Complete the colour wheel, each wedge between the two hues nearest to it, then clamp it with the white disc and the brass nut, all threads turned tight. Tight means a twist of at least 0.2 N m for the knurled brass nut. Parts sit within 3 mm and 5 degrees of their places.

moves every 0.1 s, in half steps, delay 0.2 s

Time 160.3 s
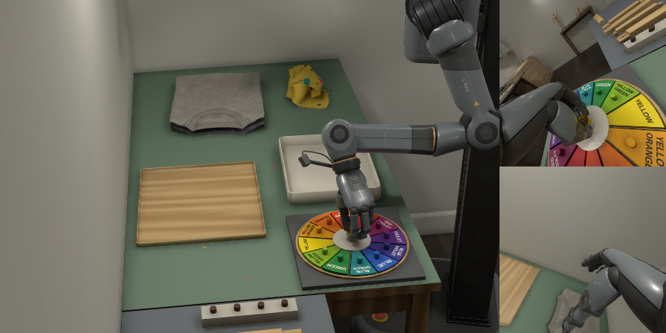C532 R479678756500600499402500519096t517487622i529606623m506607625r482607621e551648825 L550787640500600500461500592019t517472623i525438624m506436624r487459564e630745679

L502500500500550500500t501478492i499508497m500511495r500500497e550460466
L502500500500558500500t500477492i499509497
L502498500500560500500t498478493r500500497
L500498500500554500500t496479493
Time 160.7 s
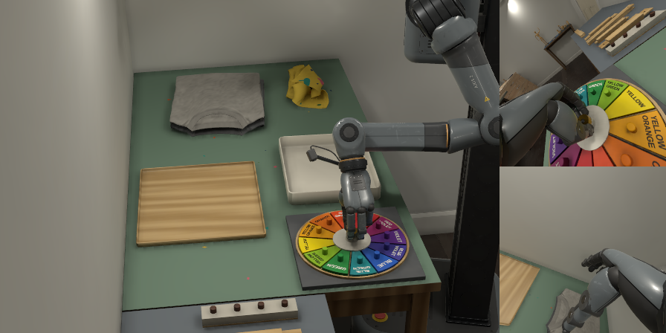C532 R479678756499600499402500519096t517487622i529606623m506607625r482607621e551648825 L551787641500600500489500599018t521471623i525437624m506437624r487459560e637740675

L498500502500546502500m500508497r500499498e538450468
L498500502500532502500t497489497i500506498m500504498r500499500
L500500500500516500500t500501500i500499500m500501500r500500501
L502500500i500498500m500500499
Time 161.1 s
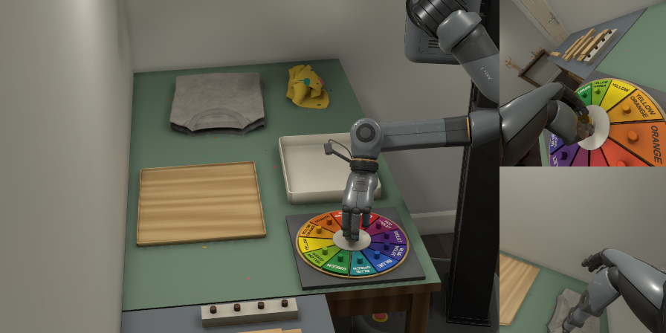C532 R479678756499600499402500519096t517487622i529606623m506607625r482607621e551647825 L551787641500600499525501597018t521471623i525437624m506437624r487459558e647730668

Lt500502500i500498500m500499500
Lt499502500i500497500m500498500
Lt499503500i500497500m500498500
Lt498507500i501493500m500492500r500501503
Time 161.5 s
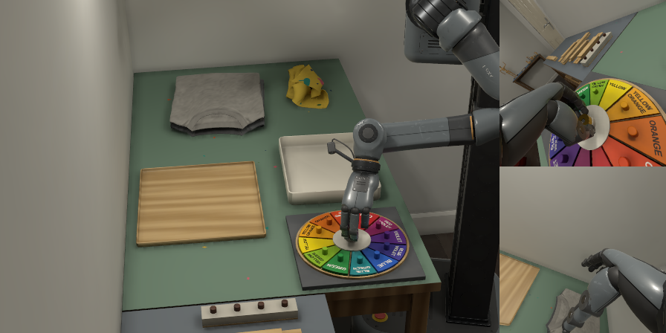C532 R479678756499600499402500519096t517487622i529606623m506607625r482607621e551647826 L551787641500600500528500596022t522473623i525435624m506435624r487459559e648727666

Lt497505500r500501505
Lt497503500r500500506
hold
L500500500500490500500t498500500r500500503
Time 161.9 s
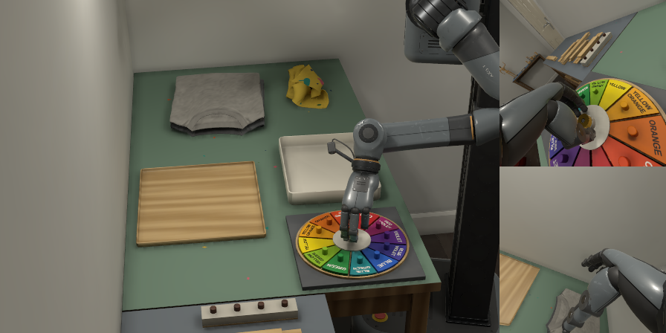C532 R479678756499600499402500519096t517487622i529606623m506607625r482607621e551647826 L551787641500600500528500596035t519479623i526428624m506428624r487460563e648727666

L500498498500468500500
L498498498500446500500
L498500498500430500500e437566541
L498500498500426500500
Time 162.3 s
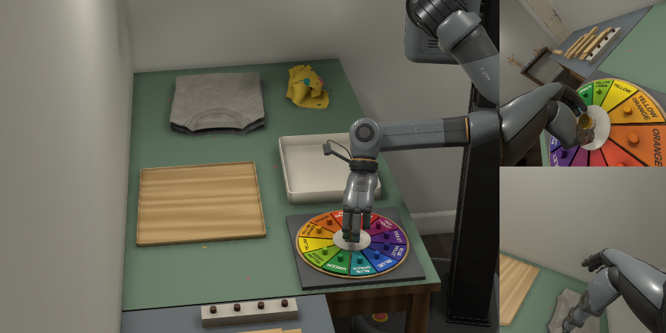C532 R479678756499600499402500519096t517487622i529606623m506607625r482607621e551647826 L551787640500600500513500599036t517480623i526427624m506427624r487460566e646730669

L498500498500434500500
L500500500500454498500
hold
hold
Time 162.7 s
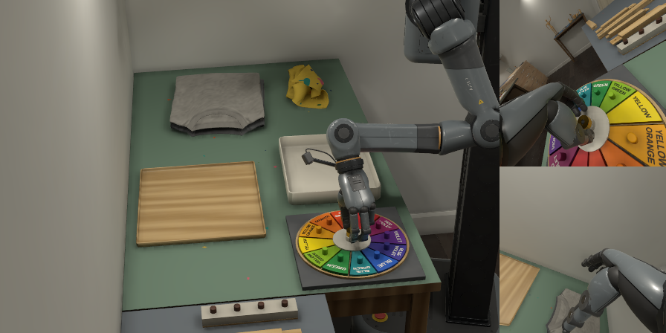C532 R479678756499600499402500519096t517487622i529606623m506607625r482607621e551648826 L550787640499600500465499594036t517480623i526427624m506427624r487460567e633743678

L500500500498500500500
L500500500
L500500500500500500500
Lt500495500i500504500m500505500
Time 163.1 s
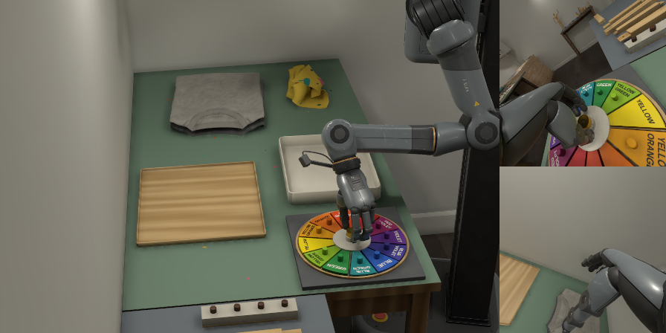C532 R479678756499600499402500519096t517487622i529606623m506607625r482607621e551648825 L551787640500600500460500592036t517480623i526427624m506427624r487460567e630745679

Lt500489500i499509500m500510500
Lt500493501i499507501m500507501
Lt501493498i500502500m500502499r500500499
Lt502481494i500505498m500505497r500500497
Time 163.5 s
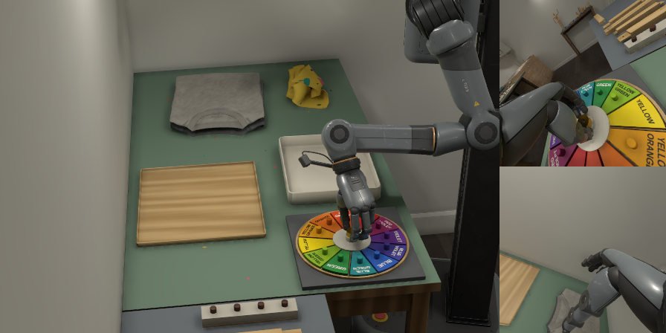C532 R479678756499600499402500519096t517487622i529606623m506607625r482607621e551648825 L551787640500600500460500592025t517474624i525433624m506433624r487460567e630745679

Lt503470488i499511496m500511494
L500498498500508500500t503470488i499511496m500512495r500500497
L500498496500522500500m500513494r500500497e522482481
L500498496500536500500t503469487i499513496m500516494r500500497
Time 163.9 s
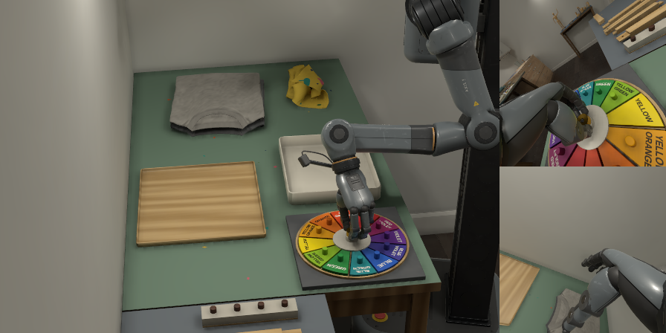C532 R479678756500600499402500519096t517487622i529606623m506607625r482607621e551648826 L550788641500600500461500592019t517470623i525436623m506434623r487460564e630745679

L502498498500548502500r500500497
L502498498500558502500r500500497
L500498498500560500500t499471488i499511496m500514494e557444458
L500498500500556500500t497473489m500512495r500499498
